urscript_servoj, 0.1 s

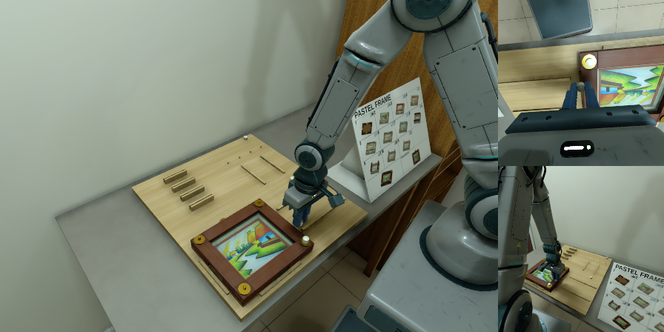R joints -16 31 -3 136 6 13 15, 396 82 92, 0 0 -100, 13 99 0, 15. Torso joints 592. Base. Camera 140 612 731, 49 -60 -63, -75 -66 4
servoj([-0.2782, 0.5459, -0.0460, 2.3669, 0.1078, 0.2287, 0.2635])
rq_move(221)
set_torso([0.592])
set_base([0.000, 0.000, 0.0000])

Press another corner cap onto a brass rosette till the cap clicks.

servoj([-0.4665, 0.5503, -0.0609, 2.3006, 0.1530, 0.2942, 0.3976])
rq_move(255)
set_base([0.000, 0.000, -0.0001])
